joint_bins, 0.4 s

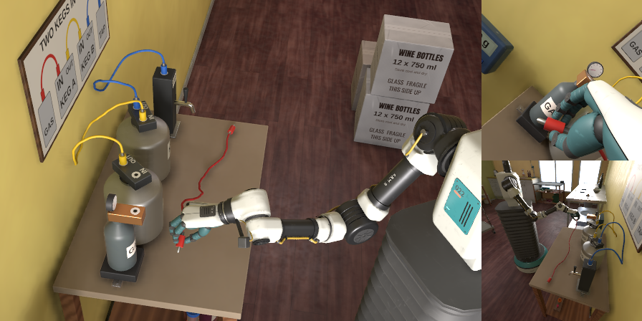R joints 24 5 90 -21 -54 20, 621 -334 933, 38 -24 -89, 86 -26 43, 14, tips 15 31 124, 24 60 125, 6 61 125, -10 43 56, -22 42 51. Torso joints 360. Base. Camera 940 616 2163, -32 -65 -69, -92 38 7

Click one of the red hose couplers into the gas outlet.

149 130 127 133 122 65 0 128 128 128 128 128 128 128 128 128 128 128 128 128 128 128 128 128 128 128
